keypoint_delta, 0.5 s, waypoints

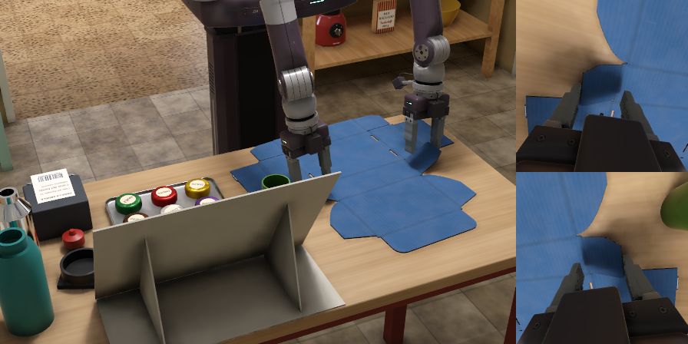R 101 919 1408, 16 98 -10, -88 10 -46, 62. L 367 919 1542, -2 98 -20, -89 -11 -44, 62. Base. Camera 963, -1 54 84, 100 2 0

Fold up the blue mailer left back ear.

R528475512492502500500500503 L472475485506503504499499500 B500501499
